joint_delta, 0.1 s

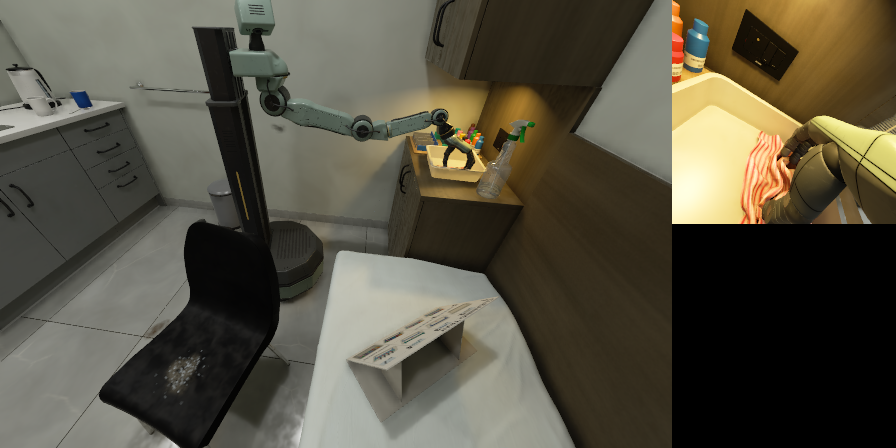R joints 8 70 38 -13 -68 19, 937 -151 859, 7 -3 -100, 89 -45 7, 71, tips 20 11 149, 27 102 150, 5 100 150, -17 101 145. Torso joints 403. Base. Camera 229 -1225 1375, 9 78 -62, 100 -9 3

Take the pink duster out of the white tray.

R500492496499512503493t500504500i500496500m500495500r500495500 B500500500
